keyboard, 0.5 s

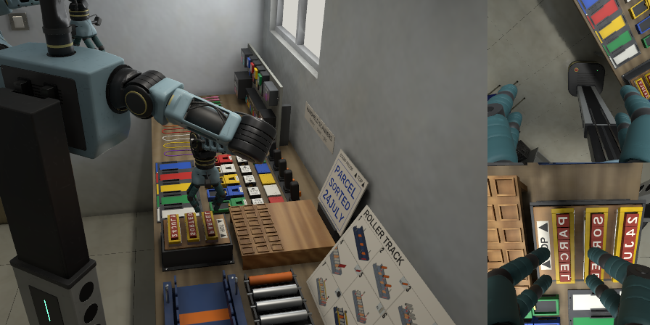R -100 807 1166, 1 99 -10, -99 0 -17, 41, tips 19 -28 131, 19 29 131, -19 29 131, -19 -29 131. L -511 449 1472, 0 100 0, 91 0 -42, 112, tips 19 66 131, 19 -66 131, -19 -66 131, -19 66 131. Base. Camera 911, 1 49 87, 100 -2 0

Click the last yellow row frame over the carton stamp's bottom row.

R> a16 r40 w16 k11 q1 l2 L> a1 w1
